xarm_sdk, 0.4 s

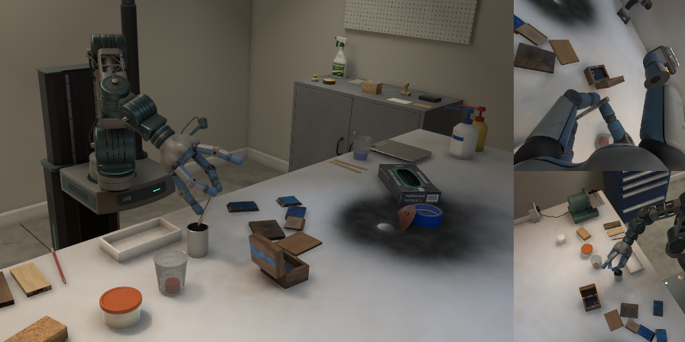R 641 -50 1091, 72 32 -61, 41 -91 0, 4, tips 0 -11 158, 102 0 154, 0 13 158, -77 0 163. Camera 1538 -798 1592, -66 66 -36, 69 72 4
arm.set_servo_cartesian([641.1, -49.9, 1090.8, 179.8, -52.1, 24.2])
arm.set_gripper_position(24)
arm.move_thumb(0.0, -10.9, 157.9)
arm.move_index(101.8, 0.0, 153.8)
arm.move_middle(0.0, 12.6, 157.8)
arm.move_ring(-77.1, 0.0, 162.6)

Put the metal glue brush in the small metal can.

arm.set_servo_cartesian([636.9, -52.5, 1052.4, 179.6, -52.1, 24.4])
arm.set_gripper_position(0)
arm.move_thumb(0.0, -5.3, 154.7)
arm.move_index(101.7, 0.0, 153.8)
arm.move_middle(0.0, 3.3, 153.1)
arm.move_ring(-76.9, 0.0, 162.6)
